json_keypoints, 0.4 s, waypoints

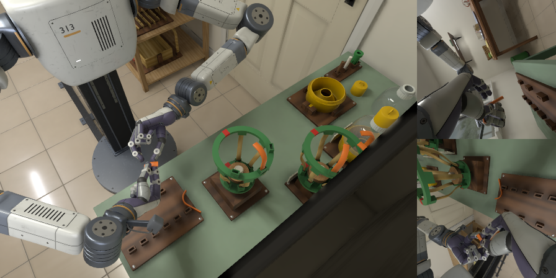R 491 -57 164, -80 59 2, 21 32 -92, 0, tips 15 39 124, 24 52 126, 7 53 125, -10 43 55, -22 42 50. L 444 -42 139, 75 -61 -26, 62 78 -7, 17, tips 15 -31 125, 24 -63 125, 7 -63 125, -10 -40 66, -21 -39 60. Base. Camera 836 -132 812, -43 32 -85, 60 80 0
{"right": {"points": [587.5, -128.5, 161.4, 488.9, -60.5, 173.4, 493.0, -54.1, 154.9], "thumb": [15.1, 39.0, 123.7], "index": [23.6, 51.9, 125.8], "middle": [6.7, 53.0, 125.0], "ring": [-9.9, 43.2, 55.3], "little": [-21.9, 41.7, 50.5]}, "left": {"points": [354.5, 31.4, 170.1, 455.5, -27.9, 138.0, 432.5, -56.9, 140.6], "thumb": [15.0, -30.8, 124.5], "index": [23.8, -62.9, 125.1], "middle": [6.6, -62.9, 125.0], "ring": [-10.0, -40.3, 65.8], "little": [-21.4, -38.9, 59.7]}, "base": [0.0, 0.0, 0.000]}

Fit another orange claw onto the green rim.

{"right": {"points": [587.7, -128.4, 161.2, 489.1, -60.3, 173.1, 493.3, -54.0, 154.6], "thumb": [19.1, 77.0, 101.7], "index": [17.7, 30.0, 114.7], "middle": [4.4, 32.5, 111.5], "ring": [-10.3, 42.8, 55.4], "little": [-21.3, 41.3, 50.7]}, "left": {"points": [374.9, 8.4, 165.2, 476.6, -48.2, 130.7, 454.7, -77.6, 134.0], "thumb": [14.9, -30.3, 124.8], "index": [23.9, -63.4, 125.5], "middle": [6.6, -63.2, 125.2], "ring": [-10.0, -40.3, 65.9], "little": [-21.2, -38.9, 59.7]}, "base": [-0.1, 0.0, 0.000]}
